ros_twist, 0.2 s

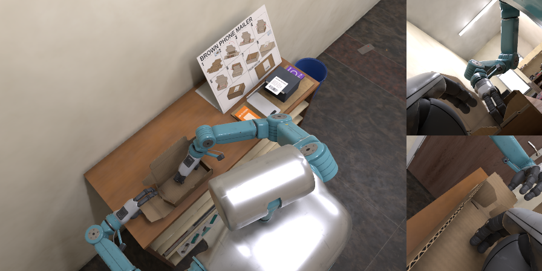R 418 -28 18, 10 1 -100, 1 100 1, 65, tips 15 6 125, 21 86 125, 4 86 126. L 431 160 60, -2 -78 -62, 1 62 -78, 82, tips 15 3 125, 21 -94 126, 4 -94 126. Base. Camera -9 198 1223, 38 -29 -88, -69 -72 -6

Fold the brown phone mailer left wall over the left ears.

right_twist: {linear: {x: 0.000, y: 0.000, z: 0.000}, angular: {x: 0.00, y: 0.00, z: 0.00}}
right_gripper: {position: 0.050}
right_thumb: {thumb_x: 0.000, thumb_y: 0.000, thumb_z: 0.000}
right_index: {index_x: 0.000, index_y: 0.000, index_z: 0.000}
right_middle: {middle_x: 0.000, middle_y: 0.000, middle_z: 0.000}
left_twist: {linear: {x: 0.004, y: -0.016, z: 0.059}, angular: {x: -0.11, y: 0.00, z: 0.00}}
left_gripper: {position: 0.084}
left_thumb: {thumb_x: 0.000, thumb_y: 0.007, thumb_z: 0.000}
left_index: {index_x: 0.000, index_y: -0.008, index_z: 0.000}
left_middle: {middle_x: 0.000, middle_y: -0.006, middle_z: -0.001}
cmd_vel: {linear: {x: 0.000, y: 0.000}, angular: {z: 0.00}}
